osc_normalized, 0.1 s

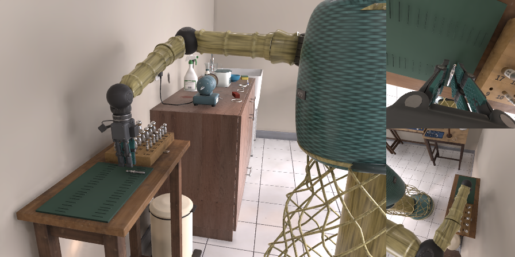R 768 -100 57, -4 2 -100, -33 -95 0, 16. Camera 631 942 510, -9 -95 -31, -100 9 0

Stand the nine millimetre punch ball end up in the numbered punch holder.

[-0.004, -0.009, -0.024, -0.006, 0.001, -0.006, 0.73]
